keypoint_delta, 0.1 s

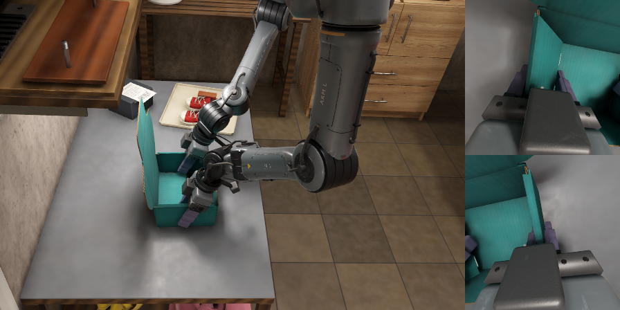R -76 940 1010, -41 91 -4, -9 0 100, 13. L -58 937 821, -42 91 -4, -9 0 100, 56. Base. Camera 964, 5 66 75, 100 -8 0

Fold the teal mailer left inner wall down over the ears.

R503509499494497505495497495 L501507500496498495495499504 B500500500
